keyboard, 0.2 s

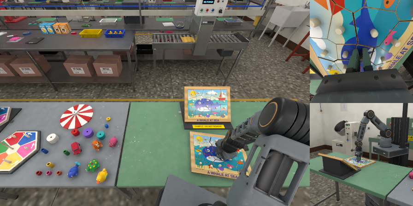R 377 744 279, 0 100 0, 17 0 -99, 11. Base. Camera 776, 0 74 68, 100 0 0

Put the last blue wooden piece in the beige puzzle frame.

> z11
